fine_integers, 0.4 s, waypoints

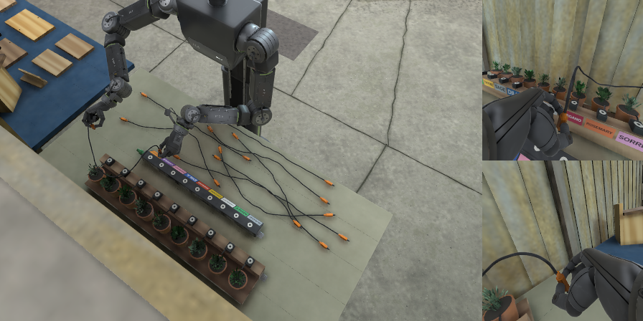R 592 -248 164, 72 43 -55, 57 -82 11, 2, tips 15 29 90, 15 49 92, 5 38 53, -8 37 47, -18 35 43. L 512 38 144, 58 -50 -64, -72 -69 -11, 2, tips 14 -28 90, 17 -49 91, 5 -38 53, -9 -36 47, -18 -35 43. Base. Camera 889 720 1314, -40 -30 -87, -59 80 0
59194,-24833,16427,-24636,-8552,-13848,221,1461,2858,9006,1549,4905,9165,539,3773,5280,-816,3652,4663,-1845,3528,4289,51233,3761,14357,24072,-11068,11887,222,1381,-2844,9029,1703,-4879,9145,530,-3773,5283,-856,-3621,4702,-1828,-3480,4297,0,0,0

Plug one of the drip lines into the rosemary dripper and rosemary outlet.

61807,-13961,16331,-23695,-7973,-13812,0,1593,3990,8422,1722,3895,8653,540,3775,5272,-824,3616,4677,-1814,3514,4311,51357,4749,13758,23539,-11053,11912,0,1541,-3966,8454,1733,-3944,8639,531,-3775,5275,-905,-3577,4648,-1790,-3459,4320,-4,0,0
